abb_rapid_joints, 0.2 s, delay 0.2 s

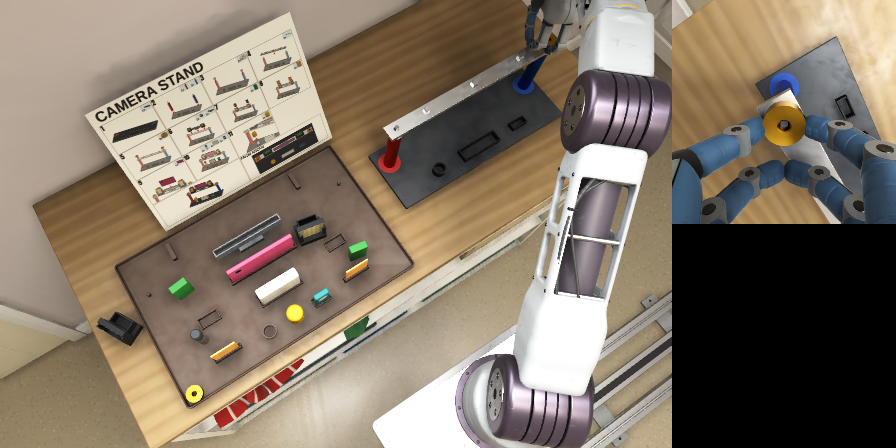R joints 42 49 55 0 75 166, 815 -483 177, 0 0 -100, -88 48 0, 26, tips 18 -20 147, 18 22 146, -18 6 142, -18 -7 142. Torso joints 420. Camera 418 272 1097, 29 -19 -94, -54 -84 0
MoveAbsJ [42.0,49.5,55.2,0.2,75.2,166.5], vmax, fine, tool0;
g_MoveTo 25.7;
Set_thumb [18.2,-20.0,146.5];
Set_index [18.4,21.7,146.4];
Set_middle [-18.4,6.4,141.9];
Set_ring [-18.4,-6.7,142.0];
Set_torso [420.0];

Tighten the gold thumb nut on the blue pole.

MoveAbsJ [42.1,49.3,55.4,0.2,75.3,160.7], vmax, fine, tool0;
g_MoveTo 29.3;
Set_thumb [18.0,-22.3,146.7];
Set_index [18.4,24.3,146.7];
Set_middle [-18.4,7.4,141.9];
Set_ring [-18.4,-7.7,142.0];
